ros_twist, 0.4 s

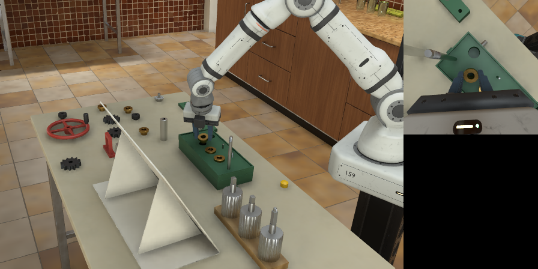R 289 -500 81, -29 -14 -95, -45 89 1, 34. Base. Camera 1324 315 776, -69 -55 -47, -64 77 4

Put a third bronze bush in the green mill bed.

twist: {linear: {x: -0.001, y: -0.004, z: -0.008}, angular: {x: 0.00, y: 0.00, z: 0.00}}
gripper: {position: 0.000}
cmd_vel: {linear: {x: 0.000, y: 0.000}, angular: {z: 0.000}}
